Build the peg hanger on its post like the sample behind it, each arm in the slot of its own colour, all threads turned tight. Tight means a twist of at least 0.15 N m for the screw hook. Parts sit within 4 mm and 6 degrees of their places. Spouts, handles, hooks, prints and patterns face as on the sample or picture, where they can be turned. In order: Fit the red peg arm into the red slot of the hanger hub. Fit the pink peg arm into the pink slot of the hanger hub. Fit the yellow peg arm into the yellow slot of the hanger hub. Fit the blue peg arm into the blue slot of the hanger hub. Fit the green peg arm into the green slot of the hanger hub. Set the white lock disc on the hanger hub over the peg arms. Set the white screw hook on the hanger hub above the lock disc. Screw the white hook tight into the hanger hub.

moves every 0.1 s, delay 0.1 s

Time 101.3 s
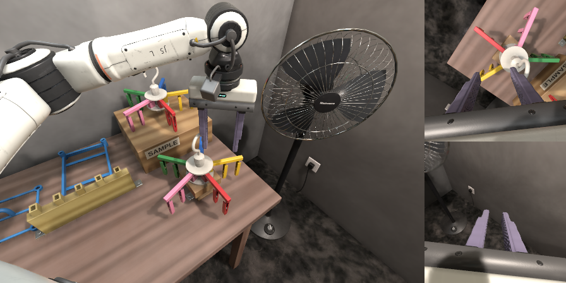C544 R665585278529564571592500461028e620544160 L505589338500600500401500516064e433537319 E518544

L475501485501514500500
L480500472500514500500
L491500466500515501500
L504500468500515501500
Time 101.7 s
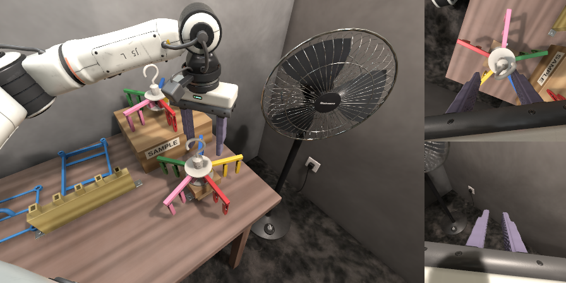C544 R665585278529564571592500462028e620544160 L495589333501600501407500538064e423538317 E518544

L517500481499515500500
L524500495499514500500
L523500510499514500500
L515500521500515500500
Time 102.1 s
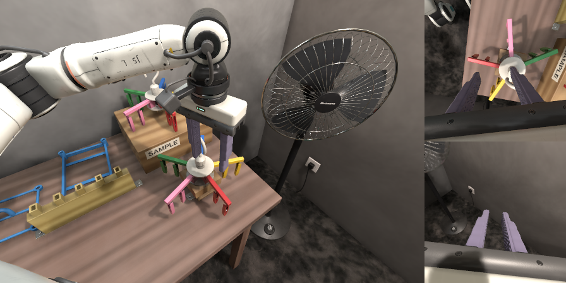C544 R665584278529564571592500461028e620544160 L502589325500600501420500560064e430538319 E518544

L501500525500515499500
L486500520500515500500
L473500507501515500500
L467500495501514500500
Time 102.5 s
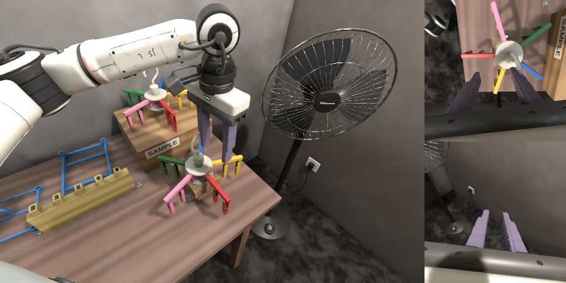C544 R665585278529564571592500461028e620544160 L500589333500600500436500576064e426538318 E518544

L471500482500514500500
L479501476500514501500
L491503492500509501500
L501507513e503499501
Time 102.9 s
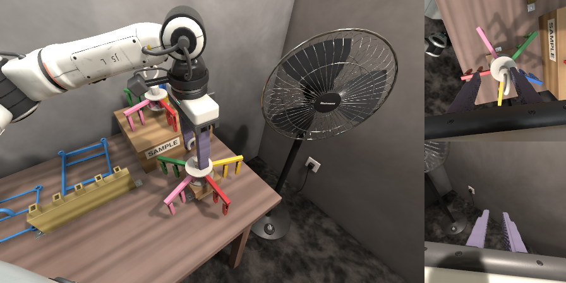C544 R665584278529564571592500462028e620544160 L490589327501600501451499587064e417539316 E518544

L506511523
L506512521
L503508512
hold
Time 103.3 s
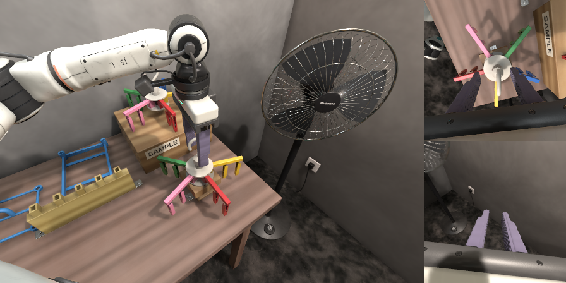C544 R665585278529564571592500461028e620544160 L491594335500600500454500589064e420540317 E518544

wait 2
L500500500500500500460
L500500500500500500460
L500500500500500500460
hold
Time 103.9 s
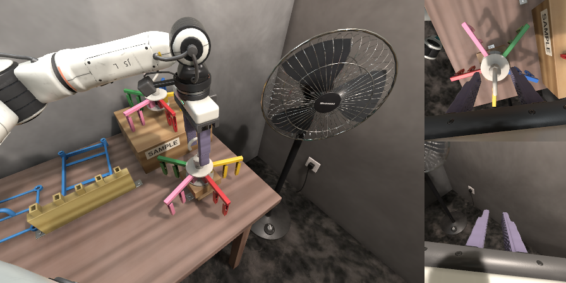C544 R665585278529564571592500461028e620544160 L491594335500600500454500589064e420540317 E518544

hold
L500500500500500500460
L500500500500500500476
hold
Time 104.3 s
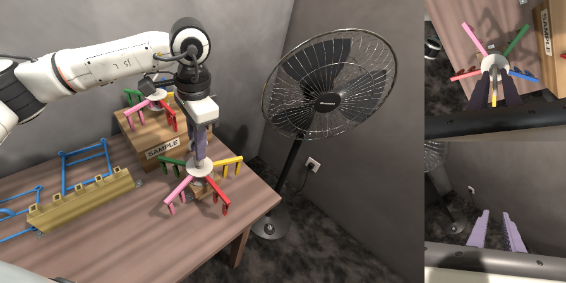C544 R665585278529564571592500461028e620544160 L491594335500600501454500589024e420540317 E518544

hold
hold
hold
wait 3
L500500500500487500500
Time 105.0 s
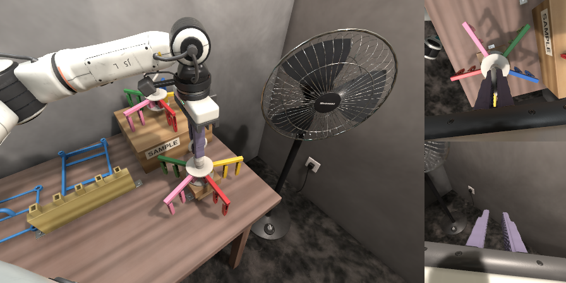C544 R665585278529564571592500461028e620544160 L491594335500600500454500589007e420540317 E518544

L500500500500465500500
L500500500500451500500
L500500501500446500500
L500500501500445500500
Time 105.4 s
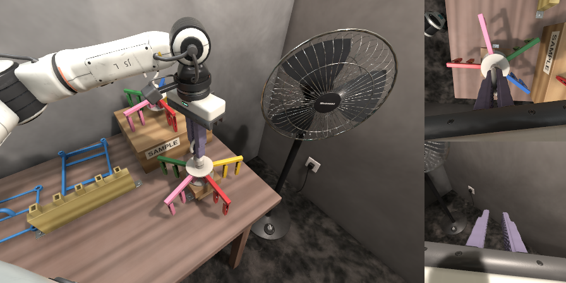C544 R665585278529564571592500461028e620544160 L491594335500600500420500560007e420540317 E518544

L500500500500445500500
L500500500500445500500
L500500500500445500500
L500500501500446500500
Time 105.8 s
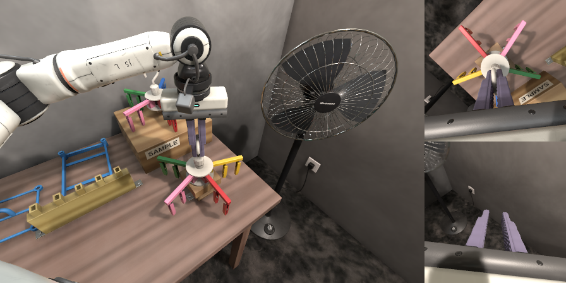C544 R665585278529564571592500461028e620544160 L492594335500600500402500481007e420541317 E518544

L500500500500446500500
L499500500500457500500e500498500
L500498500500479500500
L500496500
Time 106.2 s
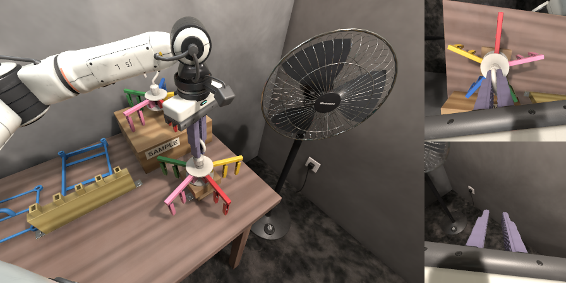C544 R665585278529564571592500461028e620544160 L491594335500600500444500417007e420540317 E518544

L500493500
L500492500
L500491500
L500492500
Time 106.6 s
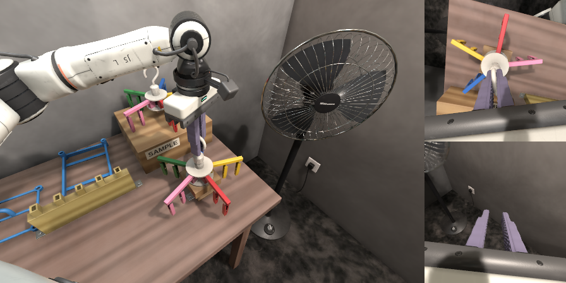C544 R665585278529564571592500461028e620544160 L491592335500600500446500416007e420539317 E518544

hold
hold
hold
L500500500500506500500
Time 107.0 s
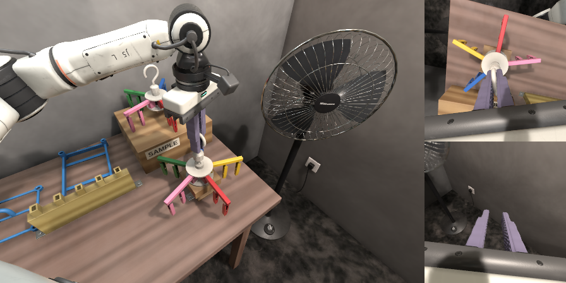C544 R665585278529564571592500461028e620544160 L491590335500600500445500416007e420539317 E518544

L500500500501513500500
L500500500501515500500
L500501499500515500500
L500501499500515500500
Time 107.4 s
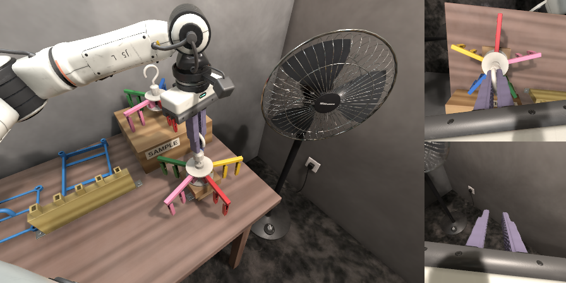C544 R665585278529564571592500461028e620544160 L491590335500600501433501425007e420539317 E518544

L500500500500513500500
L500501500500507500500
L500503500
L500505500
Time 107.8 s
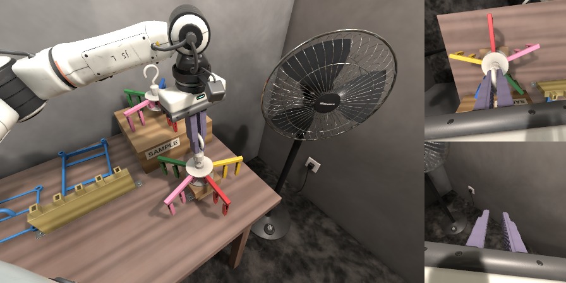C544 R665585278529564571592500461028e620544160 L491590335500600501421501439007e420539317 E518544

L500506500
L500507500
L500507500
L500506500
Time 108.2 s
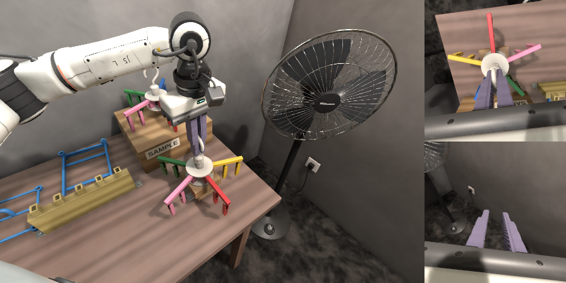C544 R665585278529564571592500461028e620544160 L491592335500600501421500439007e420540317 E518544

L500505500
L500503500
hold
hold
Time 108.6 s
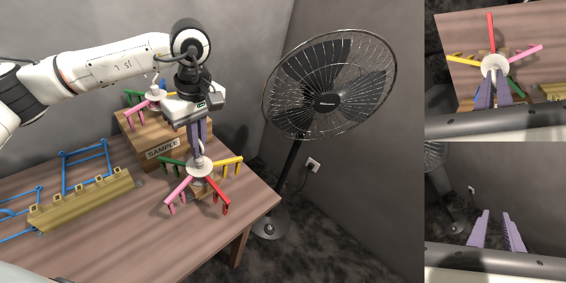C544 R665585278529564571592500461028e620544160 L491594335500600500421500438007e420541317 E518544

L500502500500524500500
L500502500500547500500
L500501500500554500500
L500501500500555500540
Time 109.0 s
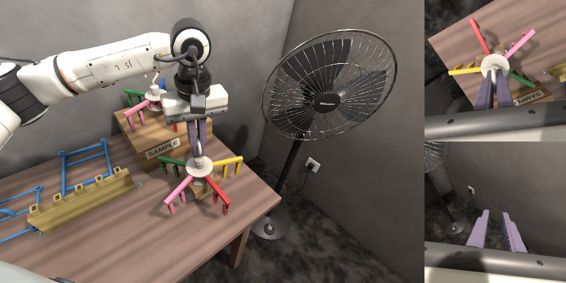C544 R665585278529564571592500461028e620544160 L492594335500600500401500488007e420541317 E518544

L500501500500556500540
L500501500500552500540
L500500500500532500540
L500499500500511500523
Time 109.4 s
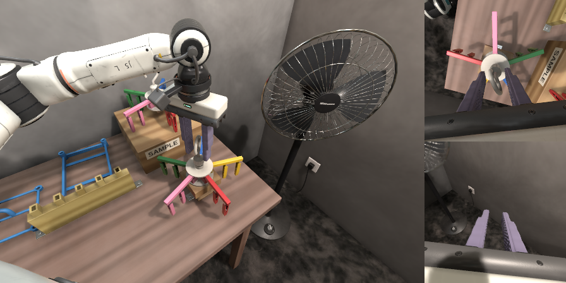C544 R665585278529564571592500461028e620544160 L491595335500600500415500552047e420541317 E518544

hold
hold
hold
hold
L519494505501495500500
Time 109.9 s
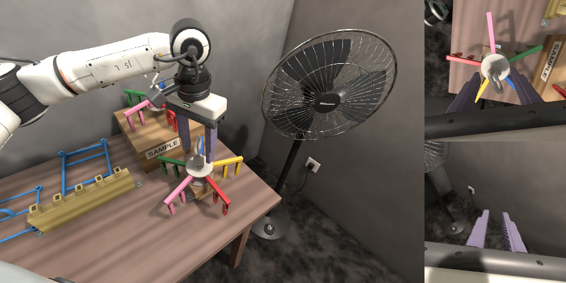C544 R665585278529564571592500461028e620544160 L491594335500600500417500556064e420541317 E518544

L536489508500490500500
L536489500500488500500
L525491489500487500500e521492504
L510494478501487499500e505494501
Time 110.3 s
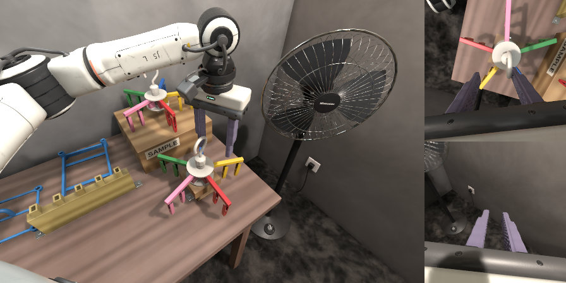C544 R665585278529565570592500461028e620544160 L504591336500600500410500543064e431539319 E518544

L497497473501488499500e492494499
L485500479500488500500e481491497
L477501490499487500500e477493496
Re500503500 L477501508499487500500e477498495
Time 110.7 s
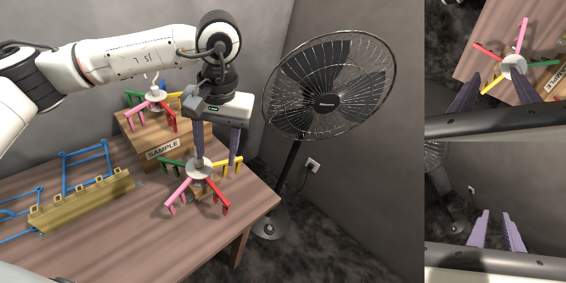C544 R665586278529565571592500462028e620544160 L501590327500600502403499525064e429536319 E518544

L481501523499488500500
L493500533499488500500
L506500535500487500500
L518501525500487500500
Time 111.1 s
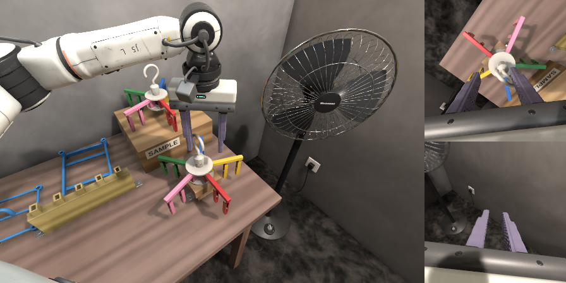C544 R665584278529564571592500461028e620544160 L496589337500600500400500506064e424535318 E518544

L525500510500488500500
L523500493501488500500
L516500480501488500500
L503500474501488500500
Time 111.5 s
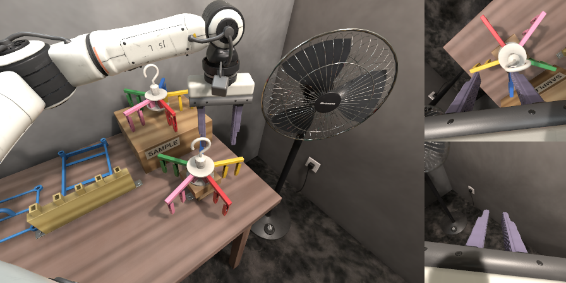C544 R665585278529565571592500461028e620544160 L505589338499600501401499485064e434534319 E518544

L491500474500488499500
L479500489500488499500
L473501505499488500500
L475501521499487501500
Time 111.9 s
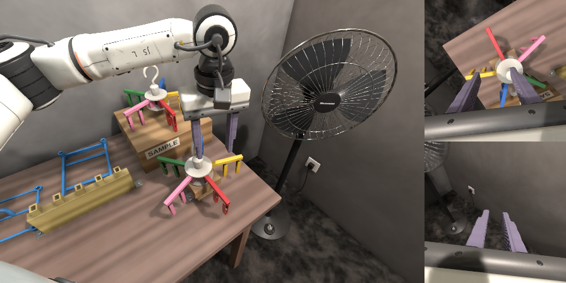C544 R665585278529564571592500462028e620544160 L500589332501600501405501470064e428534319 E518544

L484500532500487500500
L498501533500488500500
L511501526500488500500
L521500511500488500500
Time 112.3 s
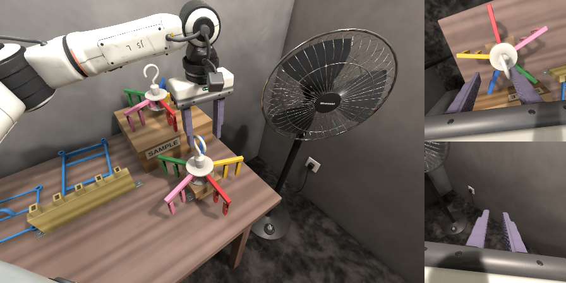C544 R665584278529564571592500461028e620544160 L497590345500600500414500450064e428535318 E518544

L525500497501488500500
L520500483501488500500
L509500475501488500500
L494500477500488499500
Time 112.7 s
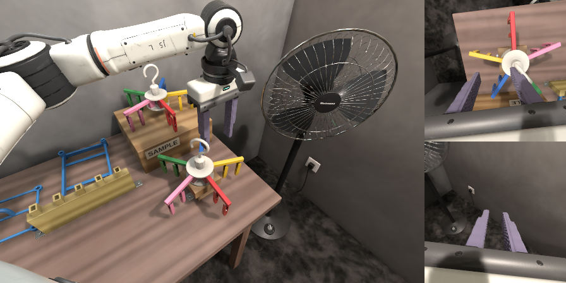C544 R665585278529565571592500461028e620544160 L504590339499600501424500435064e433534319 E518544

L479500486500488499500
L470501501499488500500
L468500514499487501500
L477500525500487500500
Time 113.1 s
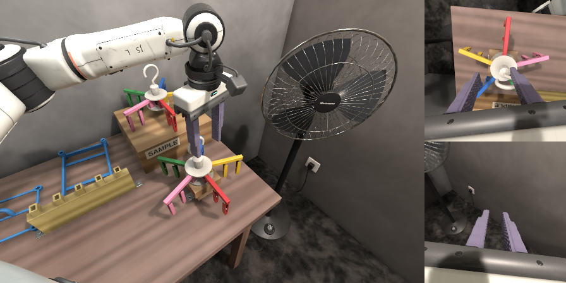C544 R665585278529564571592500462028e620544160 L494589339500600500438500421064e423535318 E518544

L489501530500488500500
L507500524500488500500
L520500514500488500500
L526500500501488500500
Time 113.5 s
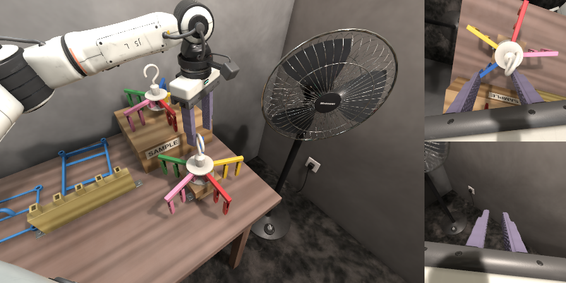C544 R665584278529564571592500461028e620544160 L494590349500600500454500411064e427535318 E518544

L525499487501488500500
L513499478500488500500e502497500
L498501476500488500500
L480501482500488500500
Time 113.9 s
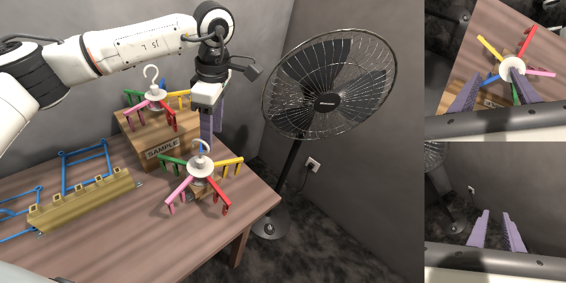C544 R665585278529565571592500461028e620544160 L500590343500600501469500405063e431534319 E518544

L469501489499488500500
L465500503499487500500
L468501513499488500500
L487504504500493500500
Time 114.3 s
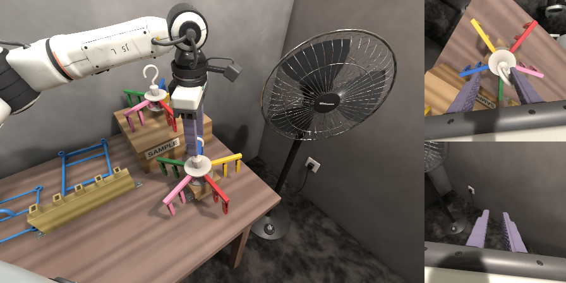C544 R665585278529564571592500462028e620544160 L487590342500600500490500400064e417535316 E518544

L506508488
L514512481
L513513483
L508509490
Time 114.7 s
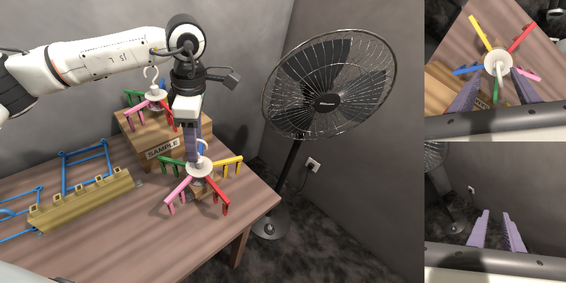C544 R665585278529564571592500461028e620544160 L490594337500600501492501400064e418537316 E518544

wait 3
L500500500500500500460
L500500500500500500460
L500500500500500500460
hold
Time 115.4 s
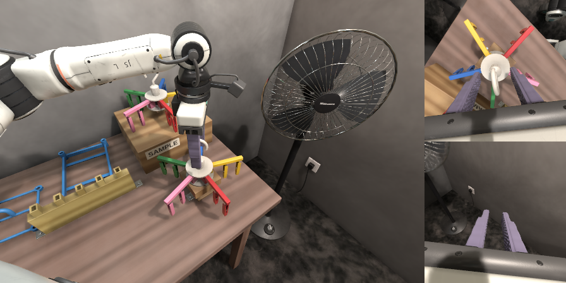C544 R665585278529564571592500461028e620544160 L492596335500600501492501400064e419538316 E518544

L500500500500500500460
L500500500500500500463
hold
hold
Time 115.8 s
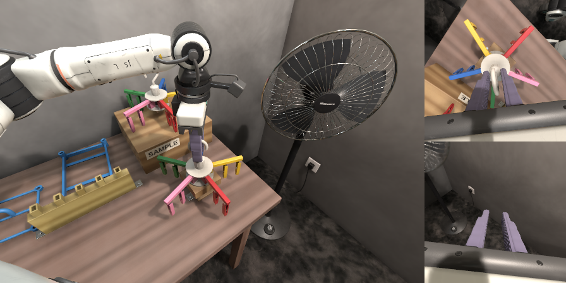C544 R665585278529564571592500461028e620544160 L492596335500600501492501400024e419538316 E518544

hold
hold
hold
hold
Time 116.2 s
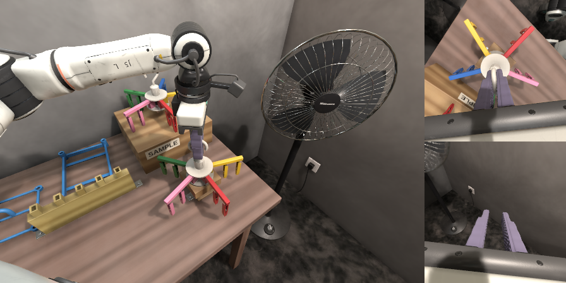C544 R665585278529564571592500461028e620544160 L492596335500600500492500400007e419538316 E518544

L500500500500513500500
L500500500500534500500
L500500500500549500500
L500500500500554500500
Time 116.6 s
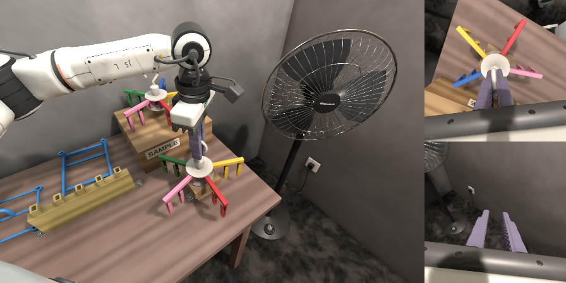C544 R665585278529564571592500461028e620544160 L492596335500600500450500413007e419538317 E518544

L500500500500554500500
L500500500500554500500
L500500500500555500500e498498500
L500500500500555500500
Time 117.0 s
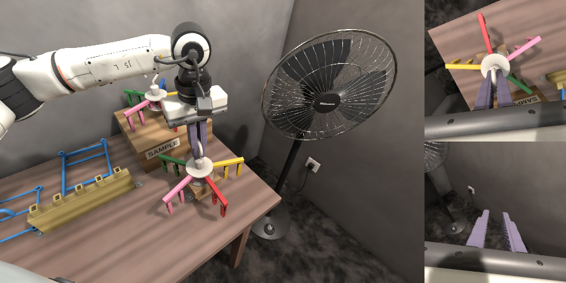C544 R665585278529564571592500461028e620544160 L492596335500600500403500478007e419538316 E518544

L500500500500542500500
L500500500500521500500
hold
hold
